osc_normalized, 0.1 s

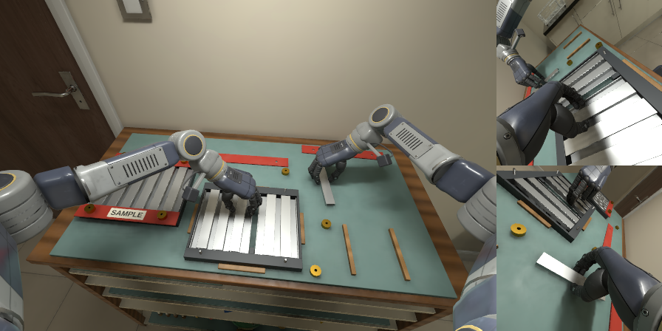R 580 -279 888, 0 0 -100, 11 99 0, 21, tips 15 28 124, 24 64 126, 7 65 125, -9 40 63, -21 39 57. L 480 -18 903, -1 -2 -100, 17 99 -2, 31, tips 15 -23 125, 24 -69 127, 7 -68 126, -10 -43 56, -22 -42 51. Base. Camera 115 -8 1456, 69 -5 -72, -8 -100 0

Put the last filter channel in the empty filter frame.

[0.000, 0.000, 0.000, 0.000, 0.000, 0.000, 0.85, 0.000, 0.000, 0.000, 0.000, 0.000, 0.000, 0.000, 0.000, 0.000, 0.000, 0.000, 0.000, -0.003, -0.006, -0.003, -0.001, -0.009, 0.015, 0.000, 0.000, 0.000, 0.28, 0.007, 0.002, -0.002, 0.000, 0.000, 0.000, 0.000, 0.000, 0.000, 0.000, 0.000, 0.000, 0.000, 0.000, 0.000, 0.000, 0.000, 0.000]
